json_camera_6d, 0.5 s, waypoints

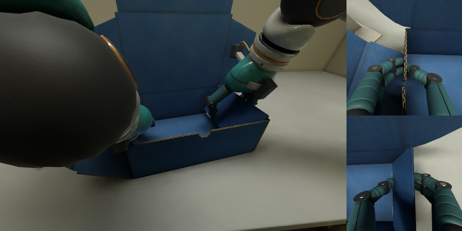R 128 -14 338, -14 52 84, 96 -12 24, 36, tips 0 -29 145, 12 24 146, -12 24 146. L -94 25 300, -16 15 98, 98 -13 18, 0, tips 0 7 144, 12 -7 145, -12 -7 147. Base. Head -7 35. Camera 1043, 0 -82 -57
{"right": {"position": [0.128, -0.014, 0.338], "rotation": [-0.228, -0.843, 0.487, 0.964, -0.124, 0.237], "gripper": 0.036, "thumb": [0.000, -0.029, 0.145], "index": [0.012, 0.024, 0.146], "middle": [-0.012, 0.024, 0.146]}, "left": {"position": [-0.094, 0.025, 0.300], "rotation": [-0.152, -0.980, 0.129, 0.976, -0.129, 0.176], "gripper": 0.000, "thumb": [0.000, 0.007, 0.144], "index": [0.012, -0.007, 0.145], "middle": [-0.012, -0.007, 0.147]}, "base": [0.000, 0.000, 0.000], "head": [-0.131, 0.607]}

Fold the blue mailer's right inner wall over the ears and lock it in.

{"right": {"position": [0.132, -0.013, 0.343], "rotation": [-0.225, -0.852, 0.473, 0.968, -0.138, 0.211], "gripper": 0.013, "thumb": [0.000, -0.017, 0.142], "index": [0.012, 0.013, 0.144], "middle": [-0.012, 0.013, 0.144]}, "left": {"position": [-0.095, 0.036, 0.305], "rotation": [-0.146, -0.982, 0.122, 0.976, -0.123, 0.181], "gripper": 0.000, "thumb": [0.000, -0.014, 0.132], "index": [0.012, 0.009, 0.138], "middle": [-0.012, 0.014, 0.136]}, "base": [0.000, 0.000, 0.001], "head": [-0.131, 0.607]}
